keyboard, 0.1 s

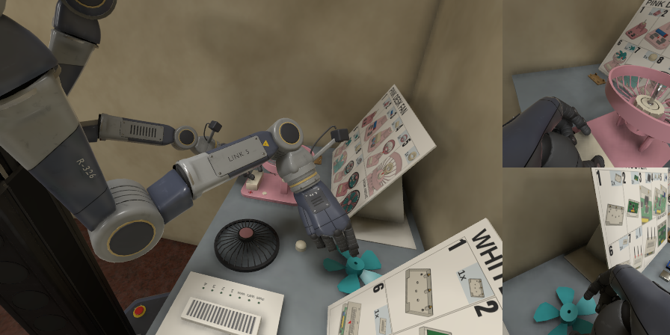R 174 405 361, 43 90 9, 19 1 -98, 30, tips 15 16 124, 15 78 125, 6 43 74, -10 40 66, -22 39 60. L -4 444 671, 62 70 -36, -52 2 -85, 19, tips 19 -24 124, 17 -71 125, 6 -44 73, -9 -40 64, -21 -40 58. Base. Camera 490, -2 54 84, 100 3 0

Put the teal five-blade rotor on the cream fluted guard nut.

R> d3 f5 s2 x1 L> z5
